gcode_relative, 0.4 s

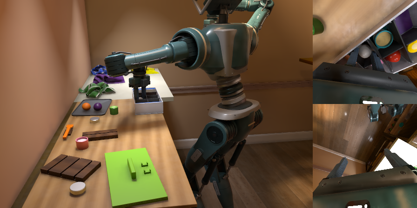R 296 -293 1160, 0 0 -100, 0 100 0, 110. L 336 262 898, 0 0 -100, 5 -100 0, 37. Base. Camera -722 1138 1332, 69 -65 -32, -69 -72 -2

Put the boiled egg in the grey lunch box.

T2 G91 G1 X0.4 Y0.4 Z-1.0 A-0.1 B-0.4 C0.0 S51.8
